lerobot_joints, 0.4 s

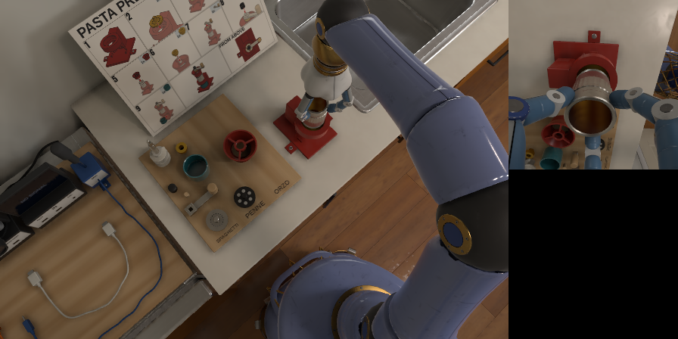R joints 45 19 29 92 -10 71 -172, 479 -173 1069, 0 0 -100, -93 38 0, 44, tips 0 -30 146, 21 15 145, -30 16 147. Torso joints 524. Base. Camera 258 127 1759, 26 -15 -96, -59 -81 -3
{"j1.pos": 45.0, "j2.pos": 19.5, "j3.pos": 28.8, "j4.pos": 91.9, "j5.pos": -9.8, "j6.pos": 71.2, "j7.pos": -172.1, "grip.pos": 31, "thumb_x.pos": 0.0, "thumb_y.pos": -30.0, "thumb_z.pos": 146.1, "index_x.pos": 21.5, "index_y.pos": 14.7, "index_z.pos": 144.9, "middle_x.pos": -29.5, "middle_y.pos": 16.2, "middle_z.pos": 146.7, "t1.pos": 524.2, "forward.pos": 0.0, "left.pos": 0.0, "turn_left.pos": 0.0}

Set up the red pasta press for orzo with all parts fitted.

{"j1.pos": 50.3, "j2.pos": 20.7, "j3.pos": 34.2, "j4.pos": 92.8, "j5.pos": -10.4, "j6.pos": 69.9, "j7.pos": -172.0, "grip.pos": 20, "thumb_x.pos": 0.0, "thumb_y.pos": -0.4, "thumb_z.pos": 131.9, "index_x.pos": -5.5, "index_y.pos": -2.3, "index_z.pos": 128.9, "middle_x.pos": 6.0, "middle_y.pos": -10.6, "middle_z.pos": 123.4, "t1.pos": 523.8, "forward.pos": 0.0, "left.pos": -0.1, "turn_left.pos": 0.0}
